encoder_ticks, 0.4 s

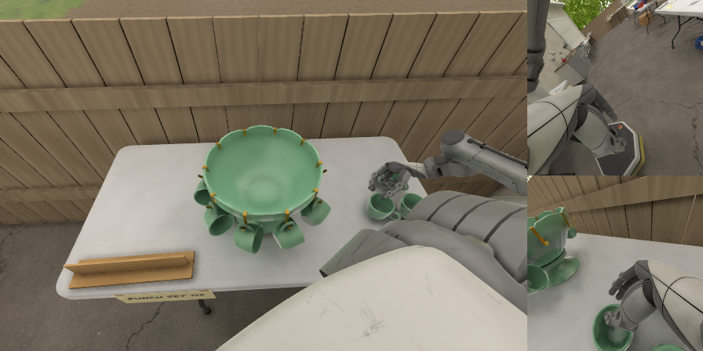R joints -42 62 23 88 123 -58 -16, 249 -629 88, 1 72 -69, 95 -22 -21, 30, tips 15 27 134, 26 74 135, 7 74 135, -11 44 72. L joints 96 68 -90 116 127 -105 -137, 484 298 353, 0 0 -100, 93 -37 0, 21, tips 14 -25 134, 16 -76 135, 7 -47 80, -11 -43 71. Torso joints 773. Base. Head -38 50. Camera 114 -49 726, 50 -39 -77, -61 -79 0
1576,2755,2311,3044,3451,1384,1864,30,15,27,134,26,74,135,7,74,135,-11,44,72,3137,2826,1026,3363,3497,858,486,21,14,-25,134,16,-76,135,7,-47,80,-11,-43,71,773,0,0,2048,1620,2621

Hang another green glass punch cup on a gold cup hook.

1601,2744,2292,3019,3441,1383,1855,18,16,33,134,26,66,135,7,66,135,-11,44,72,3138,2826,1026,3363,3497,858,487,20,15,-24,134,16,-76,135,7,-47,80,-11,-44,71,773,0,0,2048,1620,2621
